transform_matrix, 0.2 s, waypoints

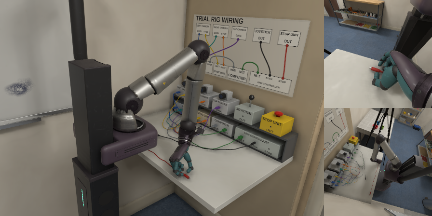R 242 -170 7, -1 -52 -86, -100 2 0, 12, tips 17 28 107, 18 66 108, 6 43 74, -10 40 66, -22 39 59. Base. Camera -447 -806 683, 60 71 -36, 77 -64 4
matrix: -0.020 -1.000 -0.014 0.242 -0.856 0.024 -0.516 -0.170 0.517 0.002 -0.856 0.007; gripper: 0.012; thumb: 0.017 0.028 0.107; index: 0.018 0.066 0.108; middle: 0.006 0.043 0.074; ring: -0.010 0.040 0.066; little: -0.022 0.039 0.059
base: 0.000 0.000 0.000

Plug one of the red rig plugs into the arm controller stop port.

matrix: -0.018 -1.000 -0.011 0.243 -0.856 0.021 -0.517 -0.171 0.517 0.000 -0.856 -0.002; little: -0.021 0.039 0.059
